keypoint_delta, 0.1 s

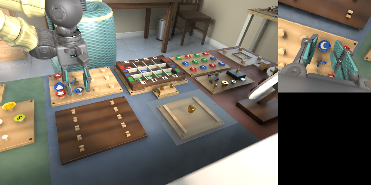R -177 347 472, 0 100 0, -91 0 -42, 43. Camera 381, 4 61 79, 100 -7 0

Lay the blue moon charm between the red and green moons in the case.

R500504500499500501500499500
